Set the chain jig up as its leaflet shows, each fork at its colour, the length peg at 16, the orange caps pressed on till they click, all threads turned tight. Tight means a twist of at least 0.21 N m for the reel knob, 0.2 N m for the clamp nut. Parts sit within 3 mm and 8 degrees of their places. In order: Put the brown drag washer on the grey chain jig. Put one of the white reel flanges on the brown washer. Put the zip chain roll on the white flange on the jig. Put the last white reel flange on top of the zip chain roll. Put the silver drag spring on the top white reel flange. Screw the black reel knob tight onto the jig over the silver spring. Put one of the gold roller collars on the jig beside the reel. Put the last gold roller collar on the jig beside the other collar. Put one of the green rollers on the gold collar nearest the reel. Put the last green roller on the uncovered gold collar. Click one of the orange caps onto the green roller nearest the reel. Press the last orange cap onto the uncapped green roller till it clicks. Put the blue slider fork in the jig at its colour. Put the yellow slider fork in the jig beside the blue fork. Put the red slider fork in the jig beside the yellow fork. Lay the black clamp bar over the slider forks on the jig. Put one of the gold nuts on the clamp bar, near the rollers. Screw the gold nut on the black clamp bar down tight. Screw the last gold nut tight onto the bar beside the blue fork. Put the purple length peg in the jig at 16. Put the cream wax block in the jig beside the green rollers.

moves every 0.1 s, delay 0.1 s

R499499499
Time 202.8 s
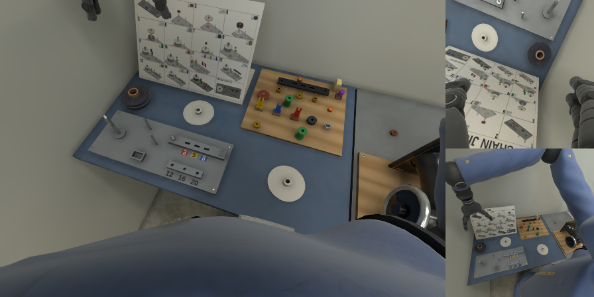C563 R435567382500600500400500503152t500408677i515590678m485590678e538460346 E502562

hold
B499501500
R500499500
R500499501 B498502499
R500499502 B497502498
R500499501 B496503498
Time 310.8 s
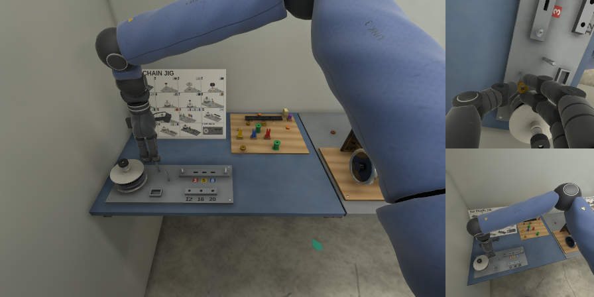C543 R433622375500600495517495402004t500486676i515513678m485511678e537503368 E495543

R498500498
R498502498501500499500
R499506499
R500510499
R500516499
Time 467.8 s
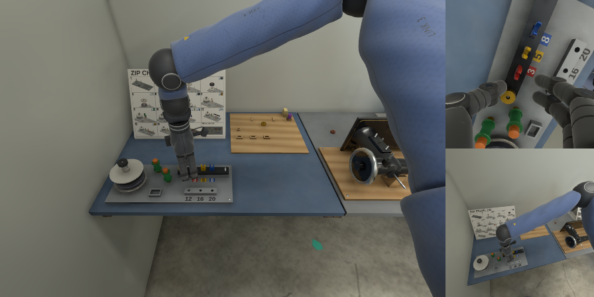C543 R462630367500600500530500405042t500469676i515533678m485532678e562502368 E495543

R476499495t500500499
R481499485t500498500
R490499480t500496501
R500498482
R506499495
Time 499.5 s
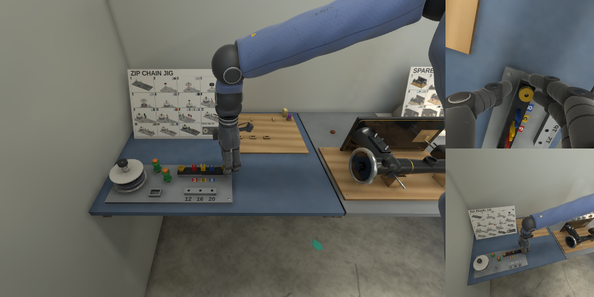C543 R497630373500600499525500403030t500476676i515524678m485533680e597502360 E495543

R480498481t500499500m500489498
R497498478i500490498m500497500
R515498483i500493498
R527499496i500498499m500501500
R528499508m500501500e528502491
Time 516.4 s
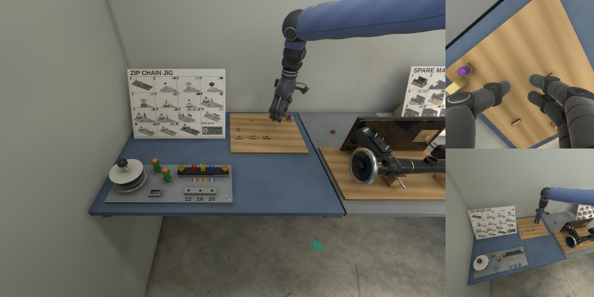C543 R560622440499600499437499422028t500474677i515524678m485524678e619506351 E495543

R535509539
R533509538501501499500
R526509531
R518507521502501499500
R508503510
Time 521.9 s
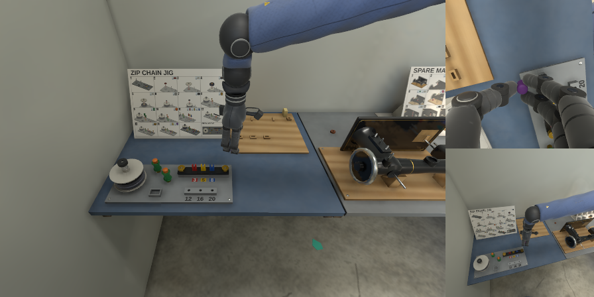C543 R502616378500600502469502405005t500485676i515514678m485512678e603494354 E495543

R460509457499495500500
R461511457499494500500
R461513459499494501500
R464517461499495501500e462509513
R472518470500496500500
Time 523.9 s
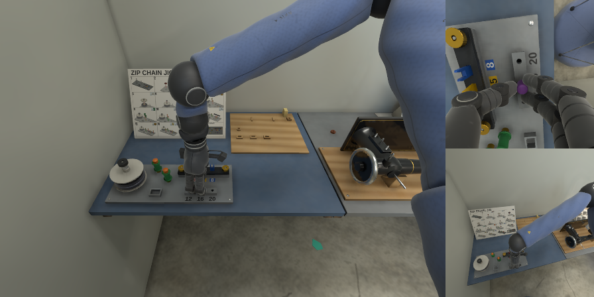C543 R475632350499600501482500402005t500485676i515514678m485512678e573502366 E495543

R499504499
hold
hold
hold
hold
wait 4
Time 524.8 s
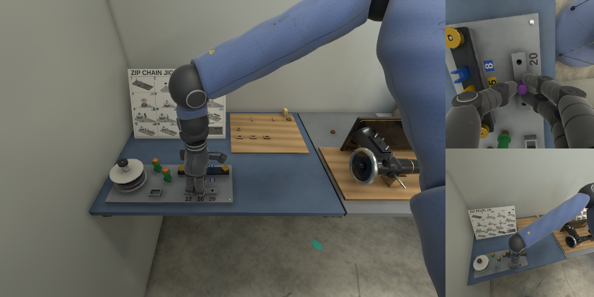C543 R475634350499600501482500402006t500485676i515514678m485513677e573503367 E495543

R499499499t500503499i500497499m500498499
R499498499t500501500i500499500m500499500
Rt500499500i500501500m500501500
R499495499t500498500i500502500m500502500
R500485499t500496500i500504500m500504500
R502475502500501500500t500494500i500506500m500506500
R512471514500504500500t500493500i500508500m500509500
R523473528500507500500
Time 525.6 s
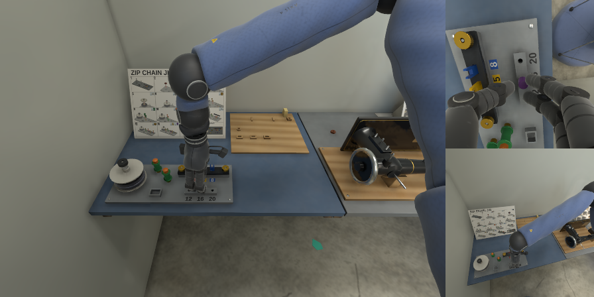C543 R476627351499600501481501402017t500480677i515519678m485518678e575500365 E495543

R532480537500509500500t500497500i500503500e541493487
R534487540499509500500t500498500e539496487
R534492541500509499500e535500489
R534493541500510499500e533506491
R535495541501510499500e530506491
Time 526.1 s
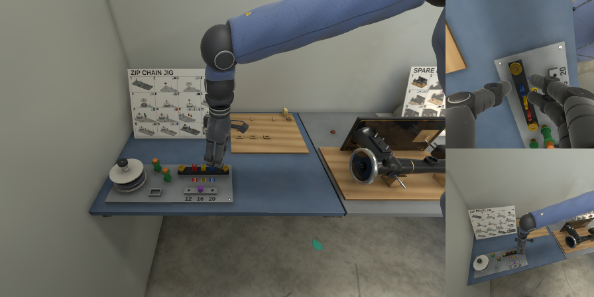C543 R493619371498600500466500406026t500475677i515523678m485523678e594496358 E495543

R535497541501510499500e527506492
R535498540501510499500e524505492
R535499540500510500500e522507493
R535500541500510500500
R535501541501510499500
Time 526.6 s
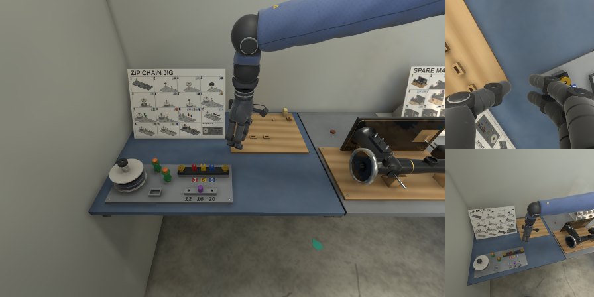C543 R512618393498600499449499414026t500475677i515523678m485524678e608499354 E495543

R534501541501510499500
R535501541501510499500e510508498
R535501541501510499500e508506498
R534501541501510499500e506507500
R535502541501510499500e505509501
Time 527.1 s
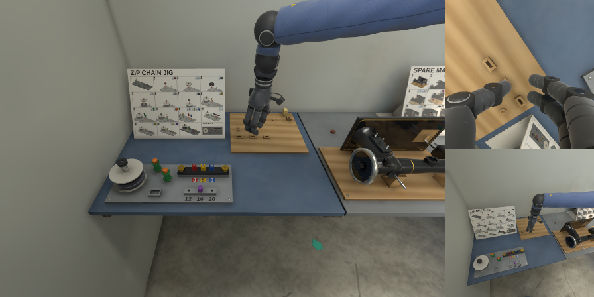C543 R530619415498600499434499424026t500475677i515523678m485524678e615503352 E495543

R535502541501510499500e502509503
R535503540501510499500e499510504
R534503540501510499500e496510506
R534504541501509499500e494511507
R534503541501509499500e491511509
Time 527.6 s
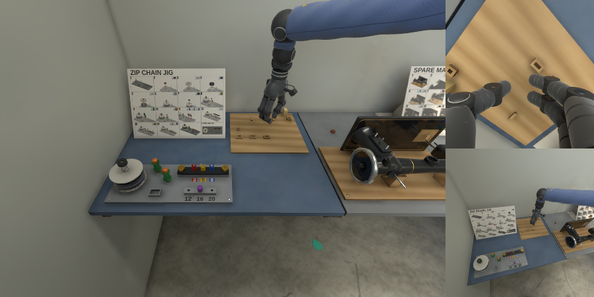C543 R549622437499600499422498437026t500475677i515523678m485524678e615507353 E495543

R535504540501510499500e488513511
R534505540501510499500e486515512
R533506540501510499500e482517514
R532506539501509499500e479518515
R525505531501507499500
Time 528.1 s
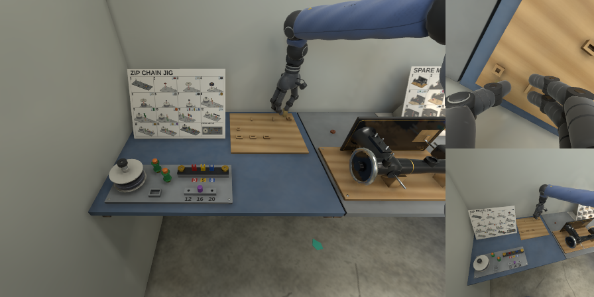C543 R568625458498600499412498452026t500475677i515523678m485524678e609513358 E495543

R517504521502505499500
R507502510502503499500
hold
R499498499
hold
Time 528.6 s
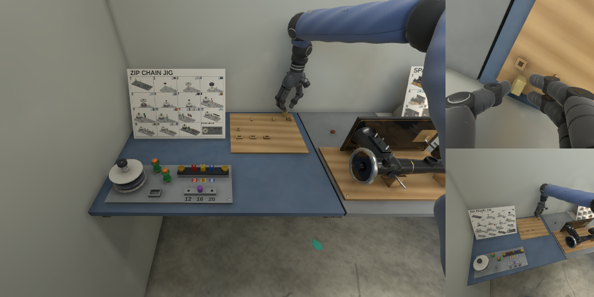C543 R574627466499600500409499458026t500475677i515523678m485524678e604517362 E495543

R499500499
R499506499
R499513499
R499514499
R499510499500499500500
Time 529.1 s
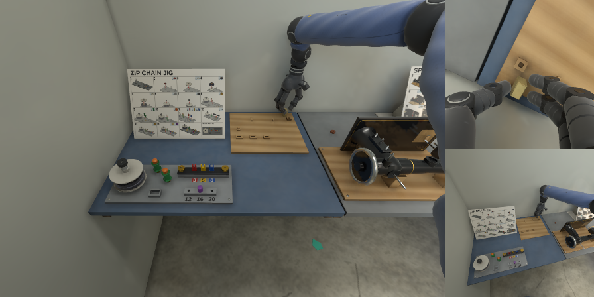C543 R575631467499600500409499458026t500475677i515523678m485524678e604519362 E495543

R499503499
hold
hold
hold
Rt500504500i500496500m500497500
Rt500505500i500495500m500496500
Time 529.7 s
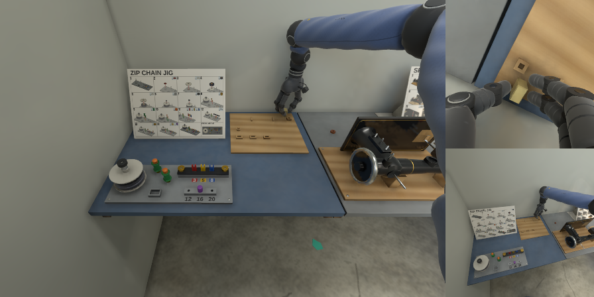C543 R574633467499600500410499457026t500475677i515523678m485524678e604521363 E495543

Rt500505500i500495500m500496500
Rt500505500i500495500m500496500
Rt500505500i500495500m500496500
Rt500505500i500495500m500496500
Rt500501500i500495500m500501500
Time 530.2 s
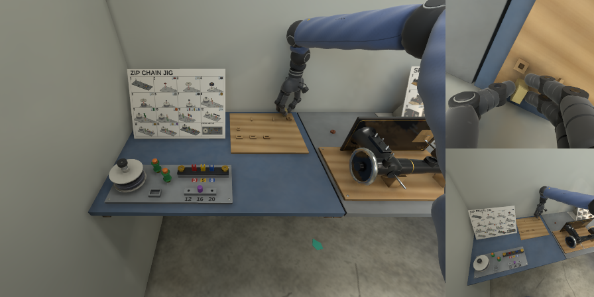C543 R574633467499600500410499457013t500482677i515516678m485518678e604521363 E495543

Rt500499500i500495500m500501500
Ri500495500
Ri500495500
Rt500504499i500499499m500497499
Rt500508497i500498498m500495498
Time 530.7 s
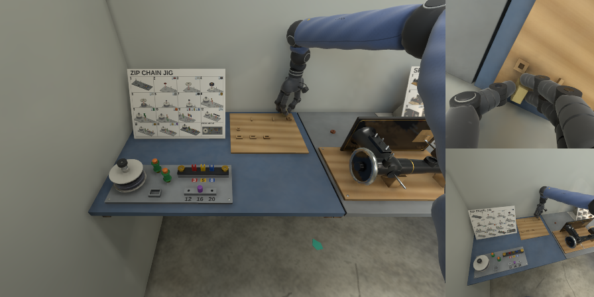C543 R574633467499600500410499457010t500482677i515509678m485519678e604521363 E495543

R499498498t500509497i500497498m500493498
R496494496
R492490493500498500500i500497499m500493498
R483486485500494500500m500492498
R473485476500491500500t500505499i500499500m500493498
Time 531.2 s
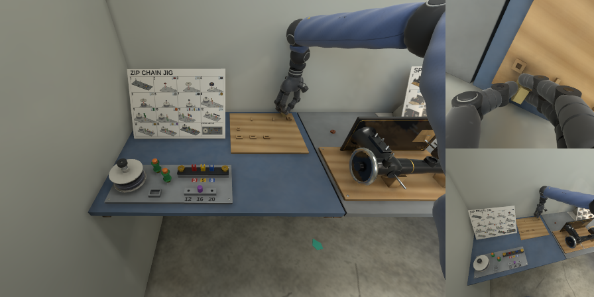C543 R573632465499600500410499456005t500486676i515507677m485519678e605519362 E495543

R465483469499489500500t500504499m500494498e503484494
R461483465499487500500e501483494
R458483464499487500500t500505498m500493498e500485495
R458484463499487500500i500498499e500488496
R457484463499486501500t500506497m500492497e498488497
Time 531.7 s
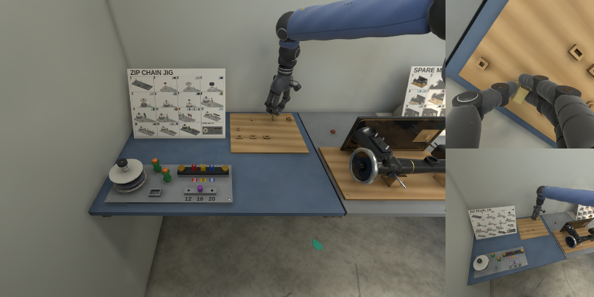C543 R556624450500600500421500439005t500485677i515507677m485519678e609510357 E495543

R458485463498486501500e495489498
R458486463498486501500t500507497i500497499m500491497e493490499
R457486464499486500500e491490500
R457487463499486500500e489490501
R457487463498487501500t500506498i500499499m500492497e487490502
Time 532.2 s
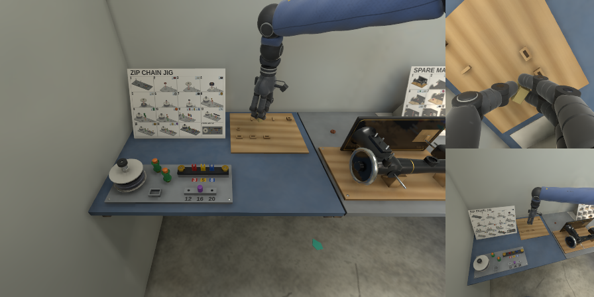C543 R534617432500600499438499421004t500486676i515506677m485518678e607502355 E495543

R457487463498487501500i500498499
R457488462499486501500t500507498m500491497
R457489463499486501500
R457489463499486501500
R456490463499486500500e478490504
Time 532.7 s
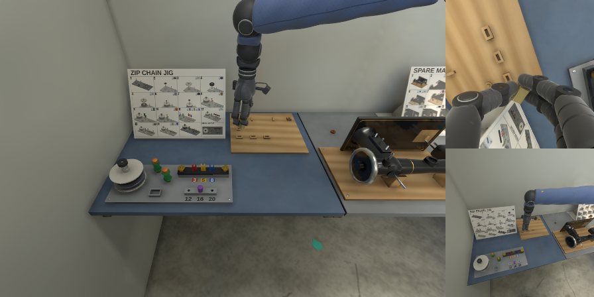C543 R512612413499600498460498409004t500486677i515506677m485518678e601496356 E495543

R457491462499486500500e476490504
R456492462499486501500e475492504
R457493462498486501500t500506498e475494505
R457494463498486501500t500507497e474494505
R456494463499486501500
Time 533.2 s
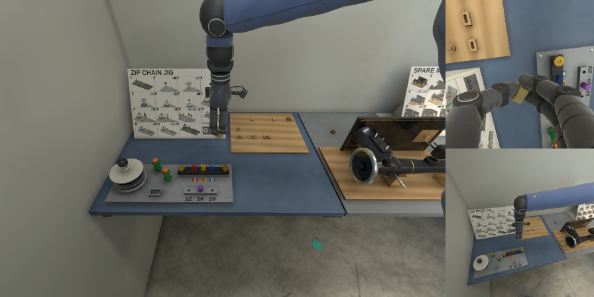C543 R490608393500600497484497401004t500486677i515506677m485518678e588490358 E495543

R457496462499486501500
R457497462499486501500t500505498i500499500m500492498
R457500462499486501500t500506497m500491497
R456502462499486501500t500505498m500492497e463498505
R457505463499486501500t500506498i500498499m500491497e461499504
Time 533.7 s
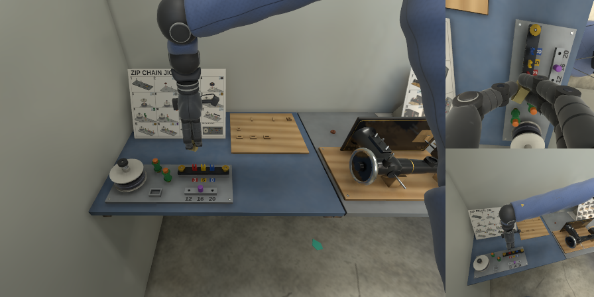C543 R468607374500600496510496401004t500486676i515507677m485518678e571488360 E495543

R457508463499487501500
R459514463499487501500t500507497
R461520466499487501500
R466529470500489501500
R473536476500492501500e467521508
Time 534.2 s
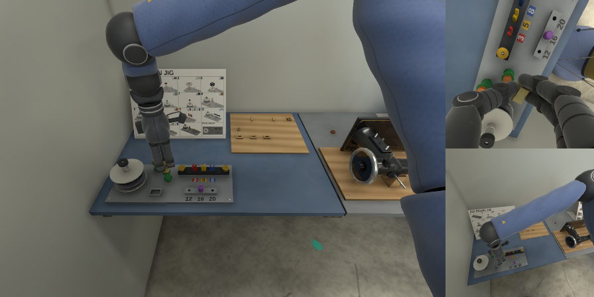C543 R447613356500600495534495406004t500486676i515506677m485518678e549489363 E495543

R484535484500495501500
R492527493500497501500
R498515497
Rt500504498i500499500m500492497
hold
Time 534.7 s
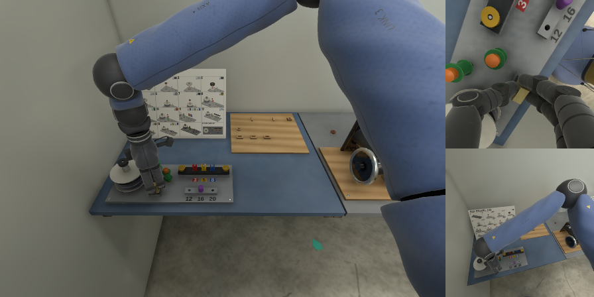C543 R439628349500600495542495409004t500486676i515506677m485518678e538498366 E495543

Ri500499500
Ri500500499m500493498
R499499500
R499500501499499501500
R499500501499498501500
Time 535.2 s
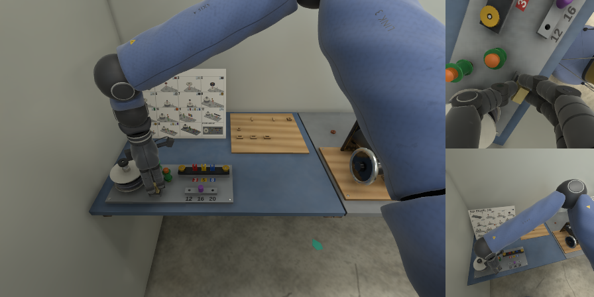C543 R439628349500600495542495409005t500485676i515507676m485518678e538498366 E495543

R499501501499498500500
R499501500499499500500
R499502500
R499502500
R499503499
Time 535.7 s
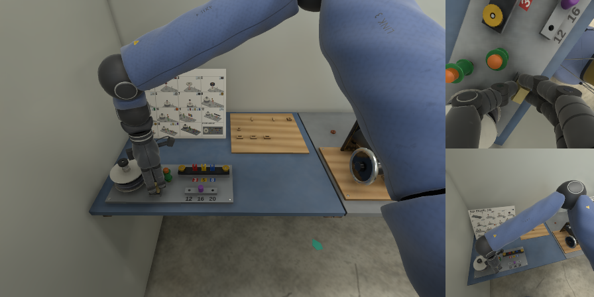C543 R439629350499600493544494410005t500485676i515507676m485518678e540500367 E495543

R499504499
R499504499
R500504499
R500504499
R500504499
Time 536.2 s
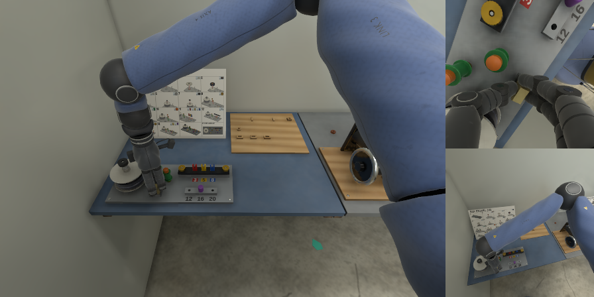C543 R439632350499600493544494410005t500485676i515507676m485518678e539501367 E495543

R499503499i500500501m500492497
R499502499
Ri500499500
Rt500506498m500491497
R499499499t500507498i500498499
hold
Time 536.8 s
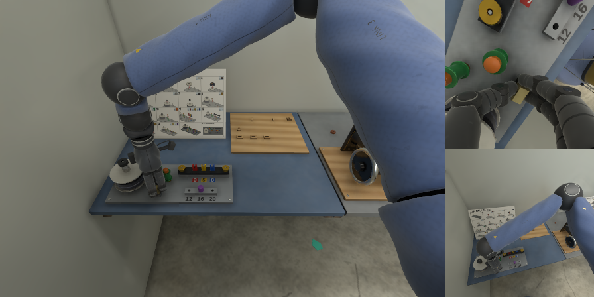C543 R439633350499600493544494410004t500485676i515507677m485518678e539502368 E495543

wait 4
Rt500504499i500499500m500494498
R500498499t500501500i500499500m500499500
Rt500499500i500501500m500501500
R499496499t500498500i500503500m500502500
R499488499t500496500i500505500m500503500
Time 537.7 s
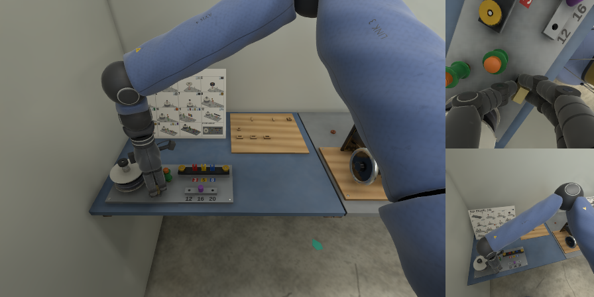C543 R439633350499600493544494410007t500484677i515507677m485520678e539502368 E495543

R500478500t500493499i500510500m500506499
R507469506t500486500i500519501m500514500
R516464513501500500500t500480500i500523501m500520500
R524465519502500500500i500520501m500514500
R528467522502500499500m500505500e531476490
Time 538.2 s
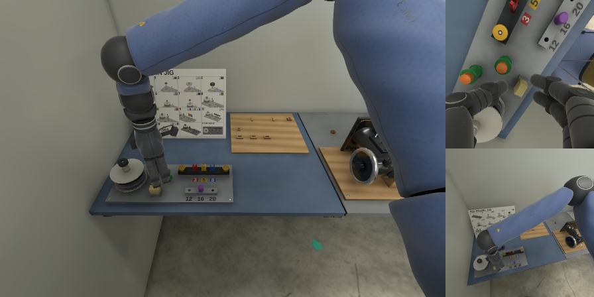C543 R444619354498600494544495410045t500466677i515529678m485537678e545495365 E495543

R530470524502500499500e531477489
R530471525502500499500
R530473525503500499500m500499500
R528475523
R523481519502500499500
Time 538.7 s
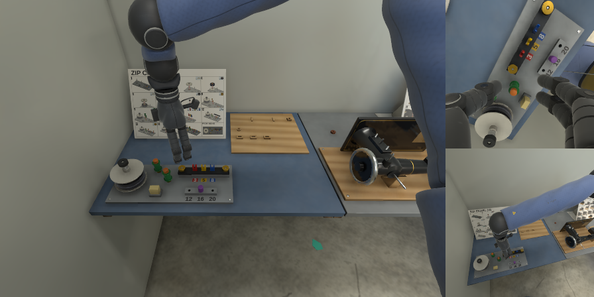C543 R460605367499600498544499410055t500461677i515537678m485538678e562484359 E495543

R516489514
R508495507
R502498501501500499500
hold
hold
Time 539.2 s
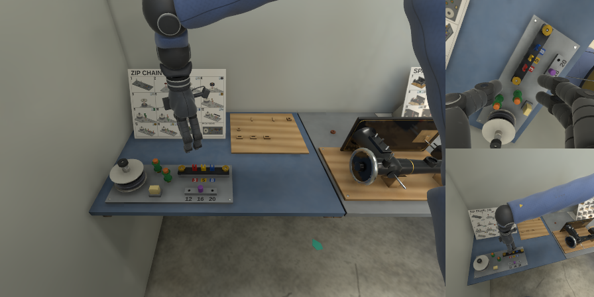C543 R466601372500600500544500410055t500461677i515537678m485538678e569481357 E495543

hold
hold
hold
hold
hold
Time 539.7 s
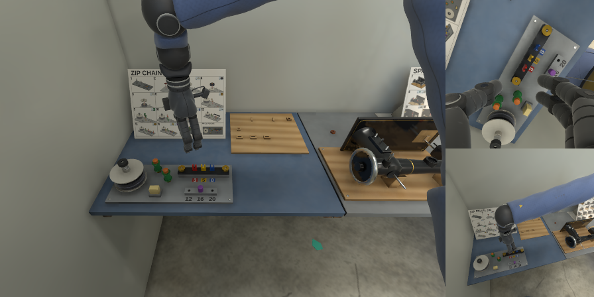C543 R466601372500600500544500410055t500461677i515537678m485538678e569481357 E495543

hold
hold
hold
hold
hold
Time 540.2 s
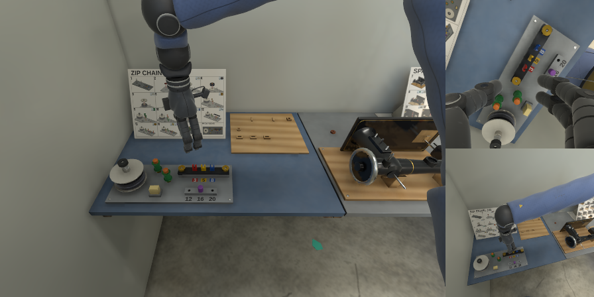C543 R466601372500600500544500410055t500461677i515537678m485538678e569481357 E495543

done
